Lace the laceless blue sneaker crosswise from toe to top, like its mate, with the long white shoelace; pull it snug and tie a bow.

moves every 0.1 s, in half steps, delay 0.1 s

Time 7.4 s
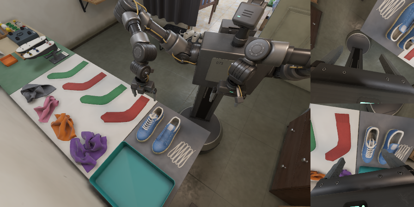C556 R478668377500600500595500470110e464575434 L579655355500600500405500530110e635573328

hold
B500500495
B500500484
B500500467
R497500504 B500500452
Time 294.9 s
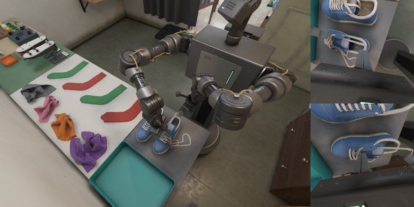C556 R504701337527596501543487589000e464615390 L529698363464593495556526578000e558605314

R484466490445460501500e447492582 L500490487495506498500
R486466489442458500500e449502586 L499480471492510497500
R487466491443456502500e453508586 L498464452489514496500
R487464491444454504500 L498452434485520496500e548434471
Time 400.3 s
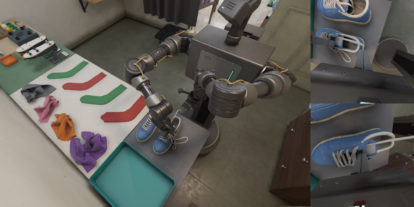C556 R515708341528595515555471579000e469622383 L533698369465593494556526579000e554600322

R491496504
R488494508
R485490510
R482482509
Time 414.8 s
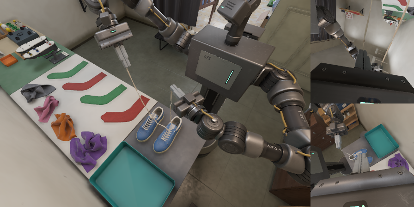C556 R473587350534579449416500445000e469561444 L511615352449501586414500449000e612621273

R555482448
R553482449
R550482453
R533488468
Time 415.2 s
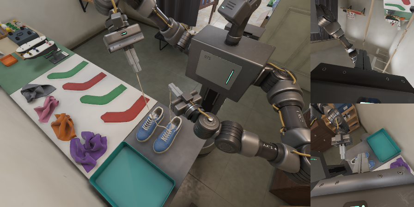C556 R483584340534579449416500445000e473559435 L510615353450501587413500450000e609621274

hold
R502500499
hold
hold
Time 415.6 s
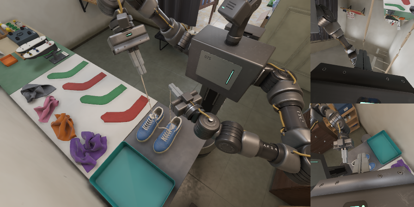C556 R486583337534579449416500445000e476558431 L510615353450501587413500450000e609621274

L502500499501500502500
hold
hold
hold
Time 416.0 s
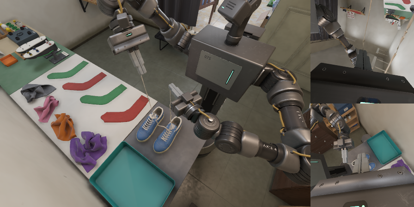C556 R486583337534579449416500445000e475558431 L511615352450500587413500450000e609621274

R501500502
hold
L500500500
hold
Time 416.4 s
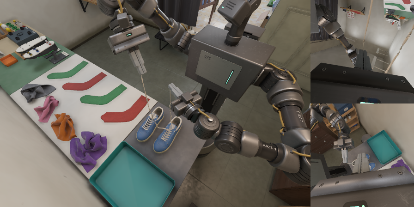C556 R486583337534579449416500445000e475558431 L510615353450500587413500450000e609621274

hold
R504498498
R522498487
R547496472
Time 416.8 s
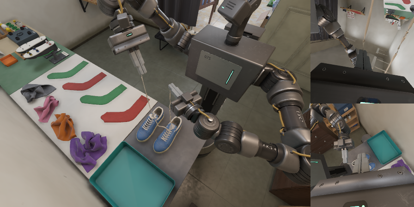C556 R487583337534579449416500445000e475558431 L510615353450500587413500450000e609621274

R566500467
R574502470
R575506480
R574506492
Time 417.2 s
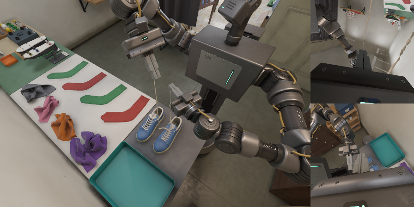C556 R499583331534579449416500445000e477558427 L510615352450500587413500450000e609621274

R574506505
R573504517
R574502528
R571502534
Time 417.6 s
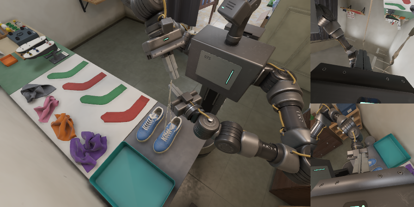C556 R514584333533579449416500445000e477558425 L510615353450500587413500450000e609621274

R568508538
R563516538
R561528537
R557536534500500500500
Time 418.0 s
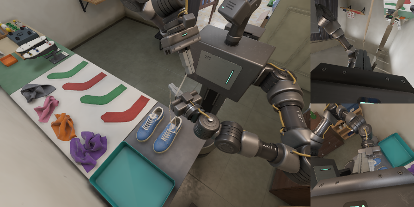C556 R527586340533579448416500446000e476558427 L510615353450500587413500450000e609621274

R556544532
R553550530
R547556528e488512495
R540562522e487514493
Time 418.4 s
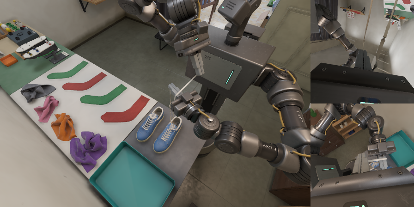C556 R537595346533579448416499446000e474561427 L510615353450500587413500450000e609621274

R531568518
R525574514
R517578512
R515576508
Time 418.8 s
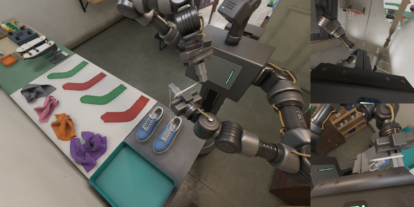C556 R543608349533579448416500446000e471564424 L510615353450500587413500450000e609621274

R513570507
R510558506
R507544505
R506530504500500500514
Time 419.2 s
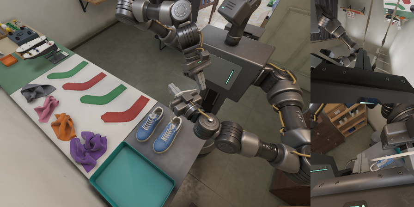C556 R545621351533579448416500446000e469569419 L510615353450500587413500450000e609621274

R504516503
hold
hold
hold
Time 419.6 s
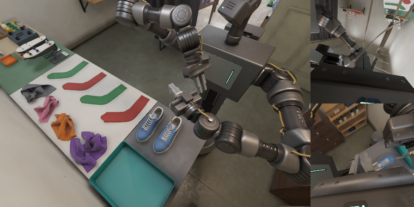C556 R546624351533579448416500446014e469570418 L510615353450500587413500450000e609621274

hold
hold
R497494504499498498500
R494488510497496499500
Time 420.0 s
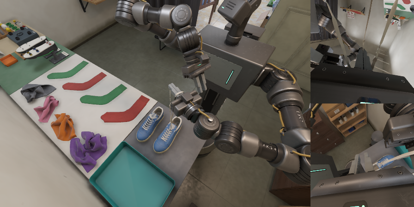C556 R546624351533579448416500446014e469570418 L510615353450500587413500450000e609621274

R485480519496492497500
R479474526494490496500
R471466532492486493500e462522562
R466462535489484492492
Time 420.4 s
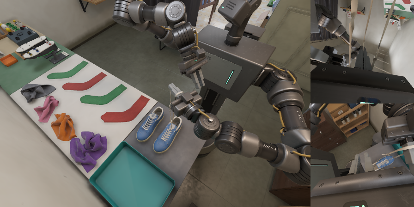C556 R543620355538576448419500441014e465572423 L510615353450500587413500450000e609621274

R460468536487484487500
R453478535482482482500
R442492531476482474500
R433502527469480469500
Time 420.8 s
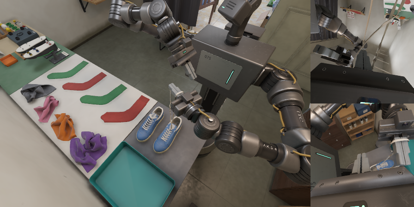C556 R535614361551567445427501432002e454581438 L511615353450500587413500450000e609621274

R427514523465482462500
R424520518464480460500
R425522511467478461500e483630591
R427520501470476463500
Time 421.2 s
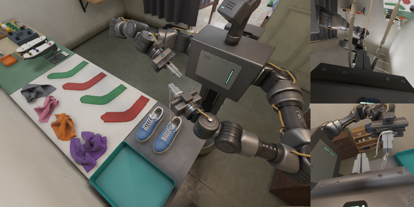C556 R520617366572538441436501423002e443609458 L510615353450500587413500450000e609621274

R429520488476474470500
R431520479482472473500
R440518470487470479500
R450516462491470482500
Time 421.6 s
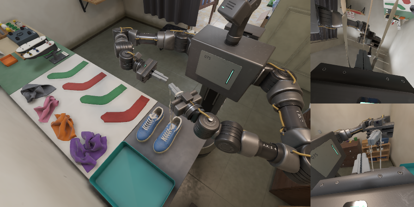C556 R506621363586514452451501413002e442626465 L510615353450500587413500450000e609621274

R465514457493472486500
R479512453494474487500
R493508454496478491500
R501504457497484495500
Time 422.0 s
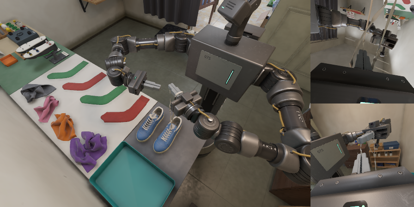C556 R500624355595503468468500405002e441632451 L510615353450500587413500450000e609621274

R504502469498488496500
R505502479
R502500490499496498500
R501500497
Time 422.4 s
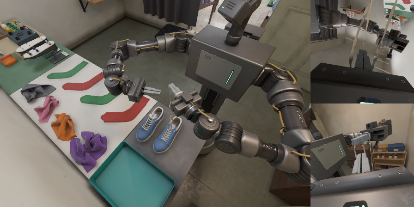C556 R500624349597500475475499403002e441633440 L510615353450500587413500450000e609621274

hold
hold
hold
hold
